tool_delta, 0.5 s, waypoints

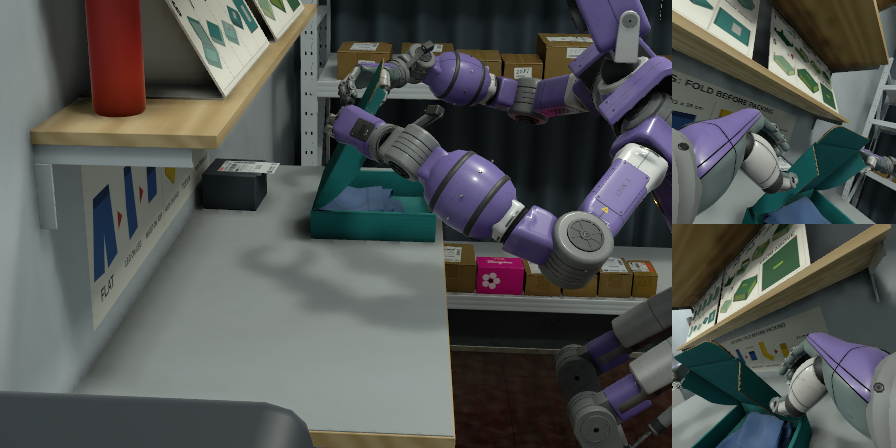R 63 458 2117, -13 46 -88, -94 -34 -4, 36, tips 15 21 125, 21 72 125, 4 72 125, -13 73 122. L 45 437 1761, 3 39 92, 87 45 -22, 35, tips 15 -22 124, 21 -72 126, 4 -72 125, -12 -72 122. Base. Camera 655, 0 33 94, 100 -1 0

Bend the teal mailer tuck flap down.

R500500500500500500501t500500500i500500500m500500500r500500500 L566492488508470493495t500495499i500503499m500501500r500501500 B500500500
